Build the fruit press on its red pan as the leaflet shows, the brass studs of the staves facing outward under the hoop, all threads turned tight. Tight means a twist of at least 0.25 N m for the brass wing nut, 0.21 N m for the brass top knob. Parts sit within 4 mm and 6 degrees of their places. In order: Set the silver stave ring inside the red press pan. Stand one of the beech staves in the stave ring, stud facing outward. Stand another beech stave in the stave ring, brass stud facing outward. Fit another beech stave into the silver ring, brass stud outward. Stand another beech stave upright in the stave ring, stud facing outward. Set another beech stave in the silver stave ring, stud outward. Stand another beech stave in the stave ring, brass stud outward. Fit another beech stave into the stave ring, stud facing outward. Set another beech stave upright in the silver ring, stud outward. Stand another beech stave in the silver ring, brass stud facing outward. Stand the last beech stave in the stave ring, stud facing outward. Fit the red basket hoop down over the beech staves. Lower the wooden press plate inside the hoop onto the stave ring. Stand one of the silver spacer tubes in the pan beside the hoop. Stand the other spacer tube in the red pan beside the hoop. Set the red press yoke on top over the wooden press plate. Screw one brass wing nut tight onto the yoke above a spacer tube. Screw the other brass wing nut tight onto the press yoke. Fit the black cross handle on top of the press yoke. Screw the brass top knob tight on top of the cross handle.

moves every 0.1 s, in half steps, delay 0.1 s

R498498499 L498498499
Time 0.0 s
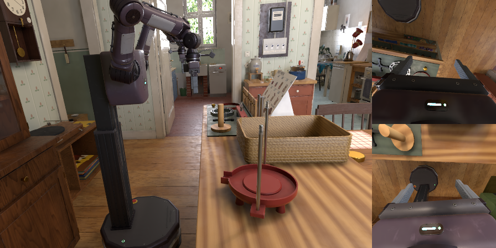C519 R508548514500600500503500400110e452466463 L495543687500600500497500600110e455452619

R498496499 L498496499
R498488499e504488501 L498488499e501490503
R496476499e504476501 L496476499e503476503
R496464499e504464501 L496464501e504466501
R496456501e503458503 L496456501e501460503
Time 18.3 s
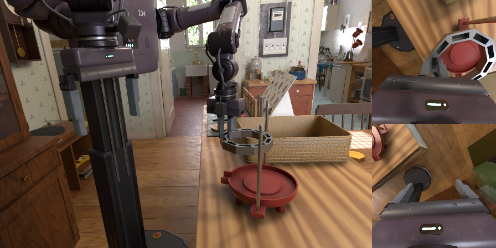C519 R464532348500600500444500417110e393438359 L530575421500600500582500442018e545468484

R498498506 L540566472499510497500
L524552485497506497500
L510534497497504497500
L502514501
L499502504
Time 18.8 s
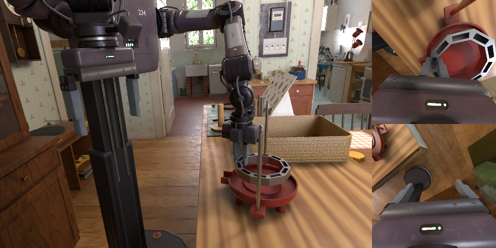C519 R464532349500600500444500417110e393437358 L539592413500600500576500435018e541478474

hold
hold
L501508498
L500518494
L498522493
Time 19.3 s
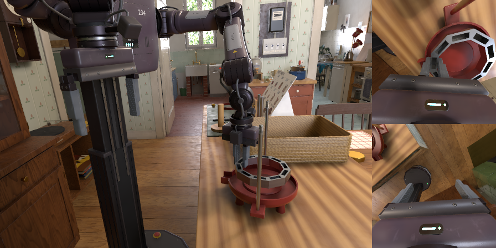C519 R464532349500600500444500417110e393437358 L539594413501600500576500435018e540479473

L498520495498500499500
L499516497
L499514502
L501512504
L501510504
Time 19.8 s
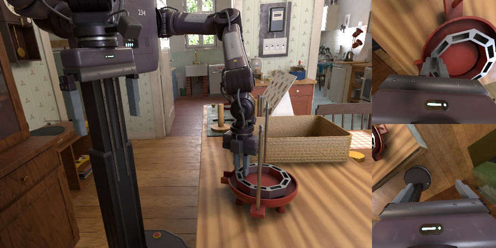C519 R464532349500600500444500417110e393437358 L539600411500600500576500435018e538484471

hold
hold
hold
L499502502500500500510
hold
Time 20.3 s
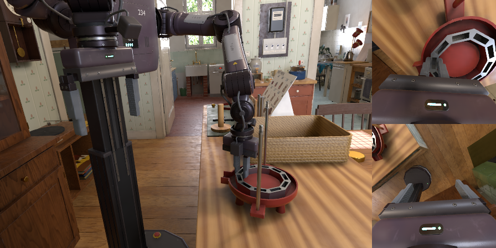C519 R464532349500600500444500417110e393437358 L539601411500600500576500435018e538485471

hold
hold
hold
hold
L499488504
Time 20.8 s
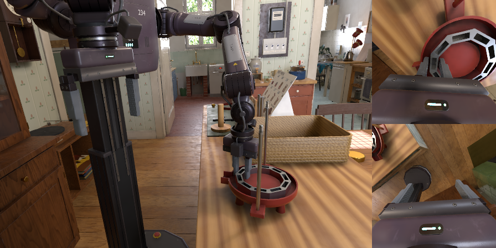C519 R464532349500600500444500417110e393437358 L539602411500600500576500435028e538486470

L499472504
L496454511500498500500
L495436521500496500500e518454521
L495424543500492500500e528442542
L498416571500486500500e535440570
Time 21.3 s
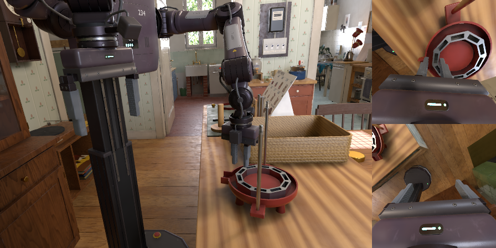C519 R464532349500600500444500417110e393438358 L538590414500600500578499437028e541479474

L503422592499484502500e536442591
L512436608499482502500
L526454618502482501500
L536468619502484501500
L548480617500486500500
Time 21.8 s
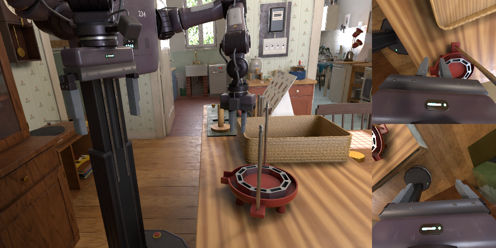C519 R464532349500600500444500417110e393438359 L544572444500600499588499452028e551463508

L555488613500488500500e498506614
L565492610502488501500e490516611
L571492606502488501500e483524602
L576492603502490501500e477518587
L579494600500490500500e475508570
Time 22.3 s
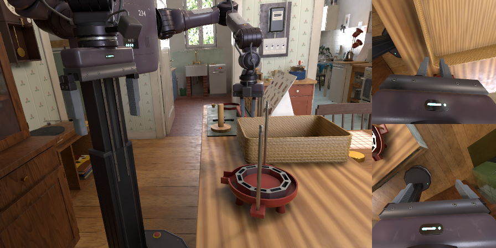C519 R464532349500600500444500417110e393438358 L561570471500600500592500461028e549466534

L580494596500490500500e477510560
L583492595501492498500e480516546
L582492597501492498500
L580492596500490500500
L578492598500492500500
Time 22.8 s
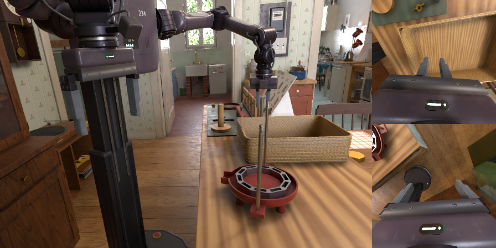C519 R464532349500600500444500417110e393438358 L584568498500600499595500469028e542470551

L573494600503492499500
L568496602503492499500
L564496607501492498500
L554498612501492498500
L541500617500492500500
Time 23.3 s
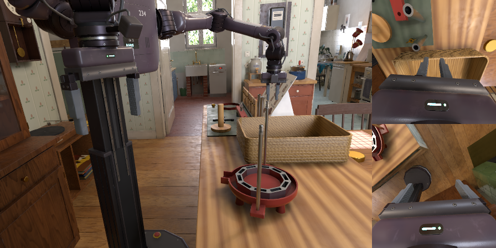C519 R464532349500600500444500417110e393438358 L604567527500600500597500477028e540471554

L527502622500492500500
L511504625501492498500
L496506626501492498500
L484508624501492498500
L472510620503492499500
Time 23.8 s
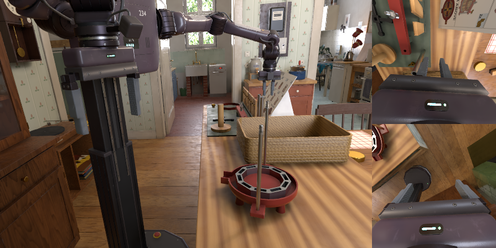C519 R464532349500600500444500417110e393438358 L609569561500600499599500484028e539474556

L463510616502492501500
L461512603500492500500
L464512583501494498500
L470514555
L482516527
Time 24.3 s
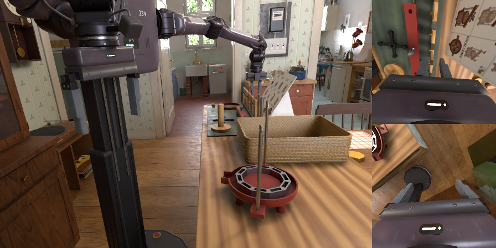C519 R464532349500600500444500417110e393438358 L601573589500600500600500490028e535478561

L490514509500498500500
hold
hold
hold
hold
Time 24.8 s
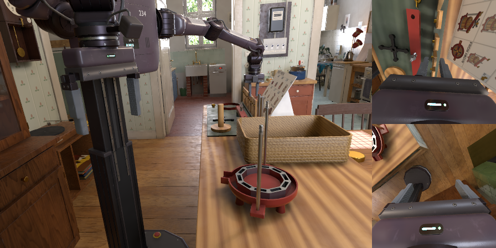C519 R464532349500600500444500417110e394438358 L600576592500600499600500491028e535480561

hold
hold
L495496496
L496496494
hold
hold
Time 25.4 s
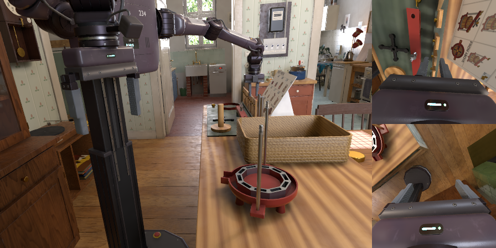C519 R464532349500600500444500417110e394438358 L599576591500600499600500491028e534479562

L498514493
L501530485
L500536487
L498534493
L497520497
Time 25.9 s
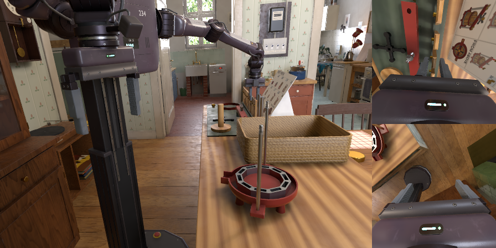C519 R464532349500600500444500417110e394438358 L600583589500600499600500491028e536482560

hold
hold
hold
L496498499500500500472
hold
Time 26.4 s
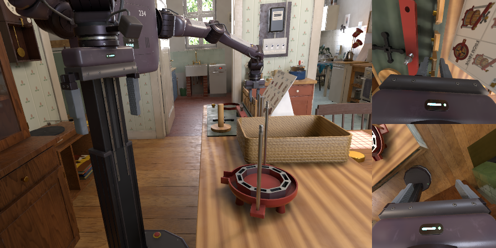C519 R464532349500600500444500417110e393438358 L600584589500600499600500491028e536483559

hold
hold
hold
hold
L496494499
L496480499
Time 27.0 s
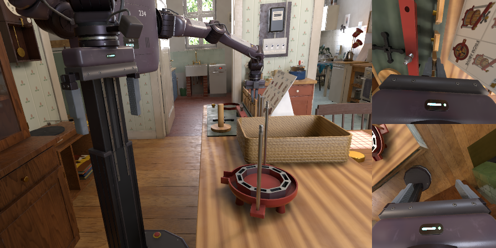C519 R464532349500600500444500417110e393438358 L600585589500600499600500491009e536483559

L499464497500502500500
L506452494501510498500
L519444483501522498500e514492486
L529434459500540500500
L537430432501554503500
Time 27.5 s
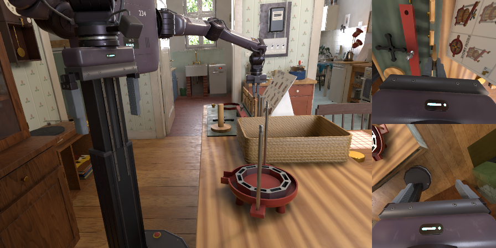C519 R464532349500600500444500417110e394438358 L603575587501600500598499483009e536480559

L532434410502556501500
L519444392500552500500
L505456385498548499500
L493466381498544499500
L488474377500540500500
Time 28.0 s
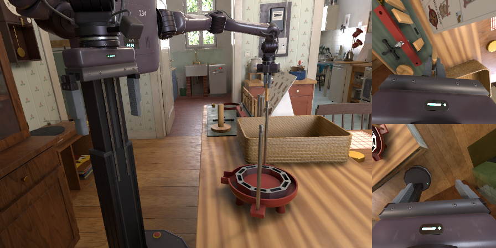C519 R464532349500600500444500417110e393438358 L610559562500600500578500437009e538472557

L487480376500538500500e510480482
L483484373500538500500
L482486373498538499500
L478490376498538499500
L476490377500538500500
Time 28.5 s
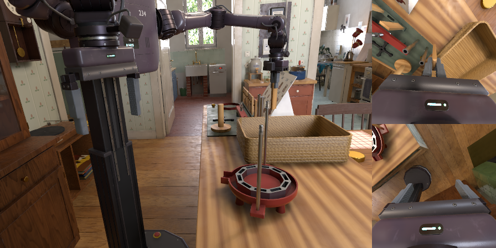C519 R464532349500600500444500417110e394438358 L607554527500600500549500413009e540468554

L475490379500540500500
L476492377499542502500e529484436
L476494377499544502500e527480429
L476492377500550500500
L478490377498560499500
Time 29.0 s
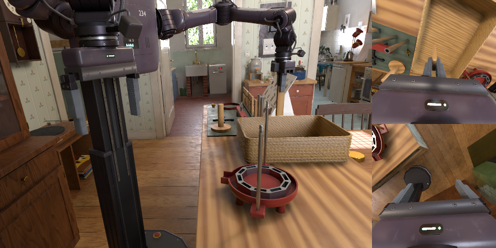C519 R464532349500600500444500417110e393438359 L601552493500600500511500401009e546464540

L479490380498570499500
L482490394500578500500
L486492408500584500500
L484498418500586500500e502486418
L482502419500586500500
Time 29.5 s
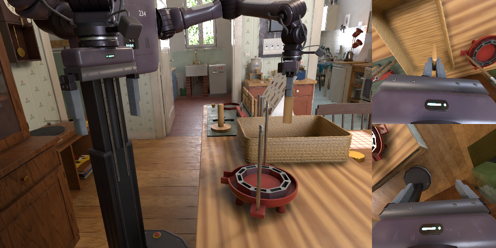C519 R464532349500600500444500417110e393438359 L596550461500600501444500417009e550461517

L475510410498584499500
L465522401498578499500
L462530404500560500500
L463532419500540500500
L471528445498520499500
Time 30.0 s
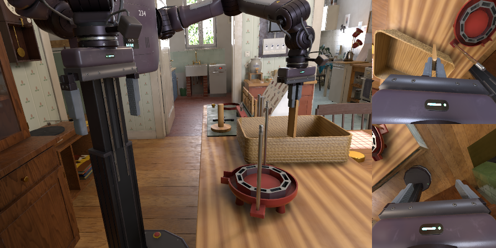C519 R464532349500600500444500417110e393438359 L587556433500600501402500480009e547462491

L481518470
L491508490
L497502501
hold
hold
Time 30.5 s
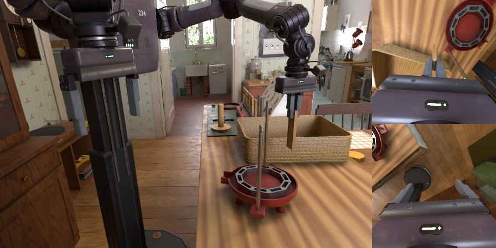C519 R464532349500600500444500417110e393438359 L584560426500600500401500485009e546464487

hold
hold
L498498506
L499498510
hold
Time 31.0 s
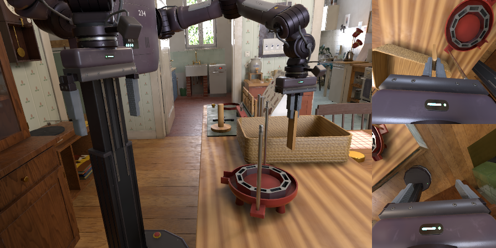C519 R464532349500600500444500417110e393438359 L583560426500600500401500485009e546464487

hold
hold
L499500502
B500499496
B502493484
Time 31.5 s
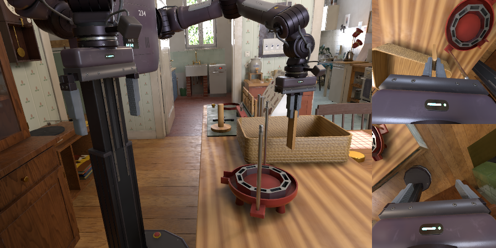C519 R464532349500600500444500417110e393438359 L584560427500600500401500485009e546464488

B504486468
L494496498502500501500 B505482458
B505484461
B503490476
hold
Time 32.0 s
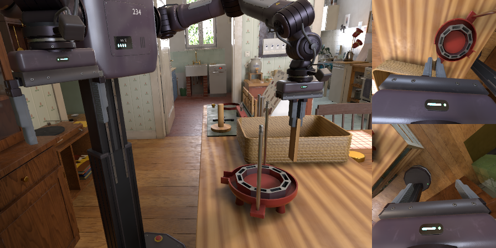C519 R447532339500600500435500424110e378438357 L575560403500600501400500496009e544464467

hold
hold
hold
hold
hold
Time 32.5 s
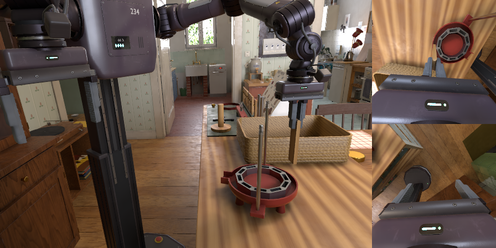C519 R446531340500600499435499424110e376437357 L575560403500600500400500497009e544464466

hold
hold
hold
hold
L496498501500508500500
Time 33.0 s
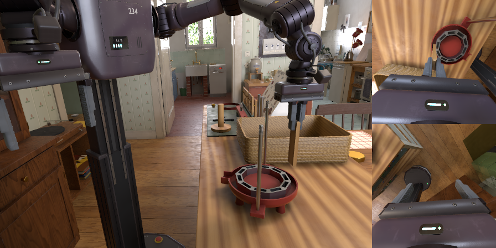C519 R444532338500600500434500425110e376438357 L573560400500600501400500497009e544464465

L487498489500520500500
L477500475500534500500
L471502468500548500500
L471508468500560500500e479512463
L473514474500564500500e482524466
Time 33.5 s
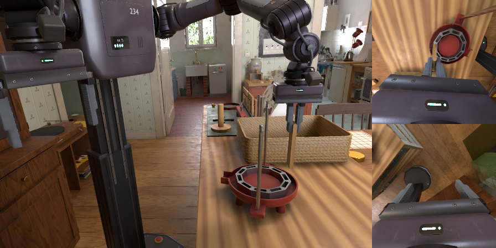C519 R445532338500600500434500425110e376438357 L570560396500600501403500523009e541463461

L479520482500556500500e485526471
L488522492500542500500e488520479
L494522498499524502500e490522481
L497522503500510500500e494524487
L497512503498504499500
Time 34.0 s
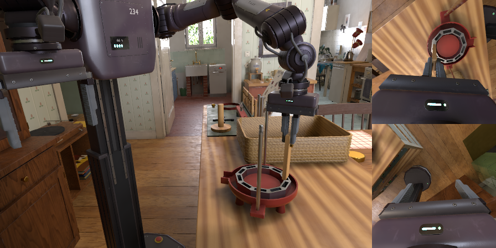C519 R445532338500600500434500425110e376438357 L565566390500600501422499563009e538468455

hold
L498498506500500500500
R499498504
L501500504
L501504503
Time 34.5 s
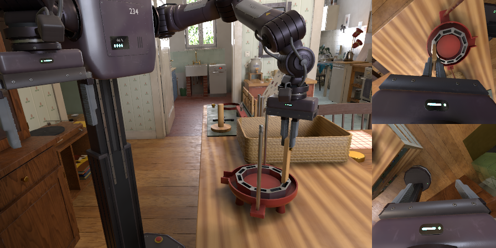C519 R445532338500600500434500425110e376438357 L565568390500600501424500564009e539469455

L499510502
L499510504
L501508504
L501508504
L498510506
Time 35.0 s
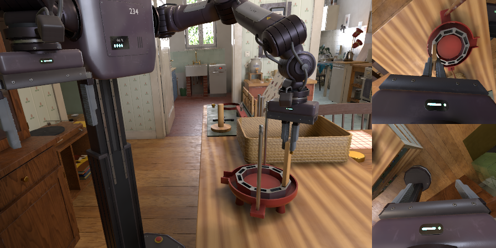C519 R445532338500600500434500425110e376438357 L565570390500600501423500564009e538471454

hold
hold
hold
L499506504
L499516504
L499518504
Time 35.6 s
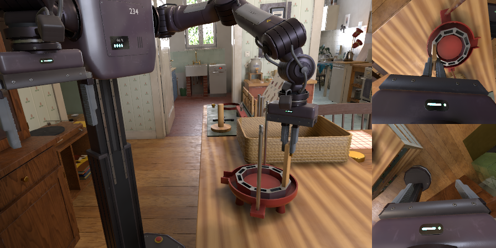C519 R445532338500600500434500425110e376438357 L565572390500600501423500564009e538472454

L499516504
hold
hold
L499500504500500500519
hold
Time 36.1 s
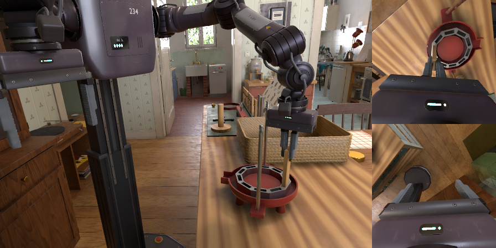C519 R445532338500600500434500425110e376438357 L565576390500600501423500564009e537474453

hold
hold
L498496506
L498480506
L500464506
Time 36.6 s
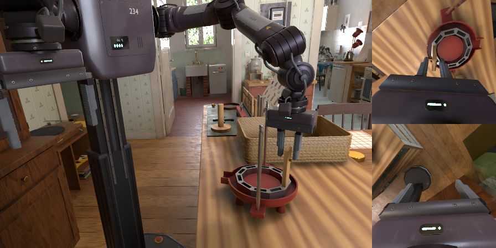C519 R445532338500600500434500425110e376438357 L565575390500600501424499564028e537475453

L505460517
L515464531500498500500
L529474555e529486544
L543480581500496500500
L554486604
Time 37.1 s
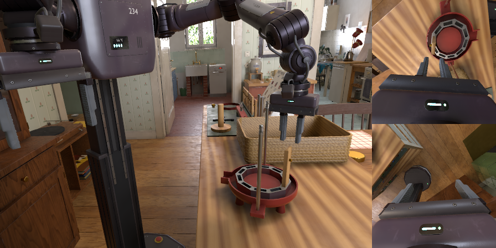C519 R444532338500600500434500425110e376438357 L570567398501600501423500563028e542468461

L557490614500496500500
L551500620499494502500
L543508619499492502500e524508593
L531520611500490500500e517520583
L518528598500488500500e510518574
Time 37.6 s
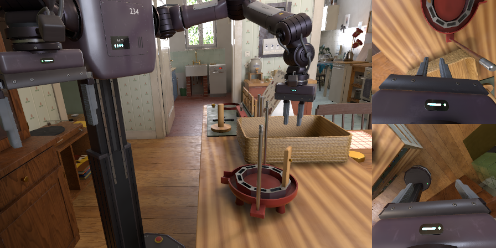C519 R445532339500600500434500425110e376438357 L585567432500600500418500558028e553466492

L507524570500490500500
L503516546
L499508521
L498502506500498500500
L497498501
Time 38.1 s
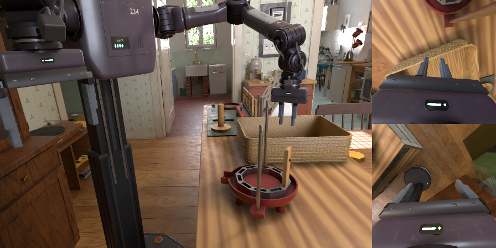C519 R445532339500600500434500425110e376438357 L587572443500600500416500554028e553468501

hold
hold
B500501501
B496507510
B490517526
L501500509500500500500 B484529543
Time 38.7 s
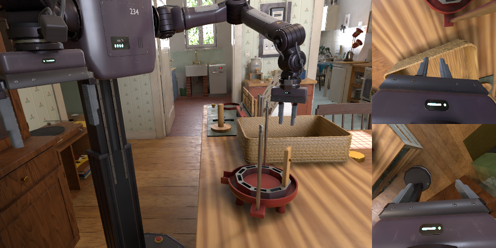C519 R446533339500600500435500424110e378438358 L587571445500600501415500552028e553468504

B479537555
B476541560
B477539558
B481533549
B487523535
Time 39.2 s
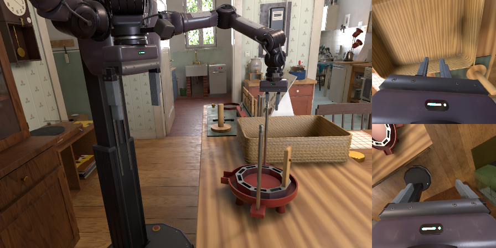C519 R479531374500600499454499411110e408438375 L592572508499600500405500532028e545468558

B494511517
hold
hold
hold
hold
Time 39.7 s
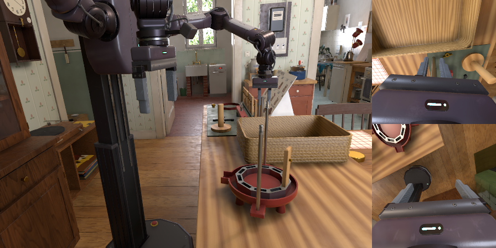C519 R483533377500600500457500410110e412438377 L591571516500600501404500528028e543468563

hold
hold
hold
hold
hold
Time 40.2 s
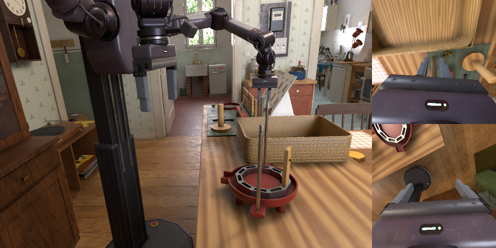C519 R483532380500600499458500409110e412438377 L591572519500600500404500528028e543468565

L499488508
L501474526
L503458550
L506450568500498500500
L508452590500496500500
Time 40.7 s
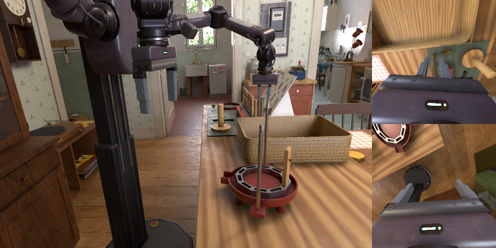C519 R483532378500600500457500409110e412438377 L592567523500600501404500528028e541465569

L511462608500494500500
L510482616500490500500
L509502618500486500500
L509518618500486500500
L510524614500486500500
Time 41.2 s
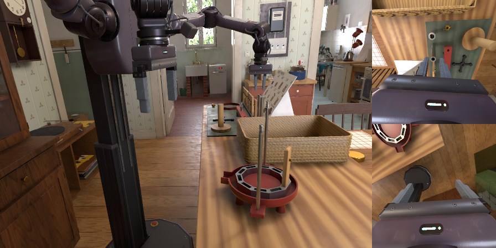C519 R483532379500600500457500409110e412438377 L595560552500600500402500520028e533464585

L510528616500488500500
L508530615
L507530613500496500500
L508530609503494499500
L507526594503496499500
